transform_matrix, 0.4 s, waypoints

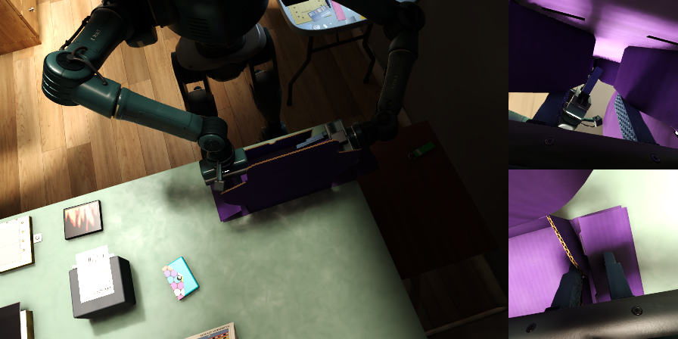R 503 -96 342, 29 4 -96, 0 -100 -4, 28. L 488 105 371, -2 -95 -30, 100 -1 -2, 57. Base. Camera 854 -88 1259, -39 6 -92, 28 96 -6
right matrix: 0.958 -0.002 0.288 0.503 -0.012 -0.999 0.035 -0.096 0.288 -0.037 -0.957 0.342; gripper: 0.028
left matrix: -0.011 1.000 -0.016 0.488 0.303 -0.011 -0.953 0.105 -0.953 -0.016 -0.303 0.371; gripper: 0.057
base: 0.000 0.000 0.000

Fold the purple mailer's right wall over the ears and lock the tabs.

right matrix: 0.823 -0.016 0.568 0.501 -0.011 -1.000 -0.012 -0.109 0.568 0.004 -0.823 0.344; gripper: 0.000
left matrix: -0.012 1.000 -0.016 0.495 0.421 -0.009 -0.907 0.122 -0.907 -0.018 -0.421 0.405; gripper: 0.020
